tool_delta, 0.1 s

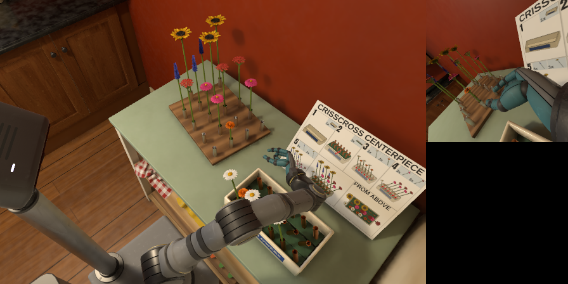R 186 848 555, -84 23 49, 53 11 84, 11, tips 13 22 105, 13 56 105, 6 36 62. Base. Camera 1017, -1 81 58, 100 1 0

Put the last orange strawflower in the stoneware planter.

R499540567512504496500t501500500i500500500m500500500
